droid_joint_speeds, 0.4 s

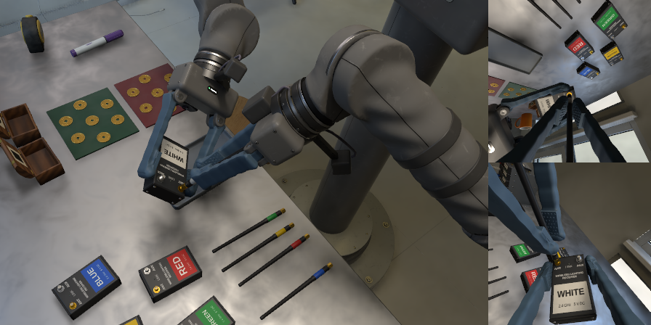R joints 101 14 -128 104 9 -48 -91, 629 107 193, 71 59 -38, 66 -38 64, 54. L joints 49 40 -41 119 -160 102 150, 590 147 231, 56 -32 -77, 72 64 26, 7. Camera 752 440 722, -36 -47 -81, -85 51 8

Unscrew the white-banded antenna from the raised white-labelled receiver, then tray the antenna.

[0.00, 0.00, 0.00, 0.00, 0.00, 0.00, 0.00, 0.64, -0.01, 0.00, 0.01, 0.00, 0.01, -0.01, -0.01, 0.78]
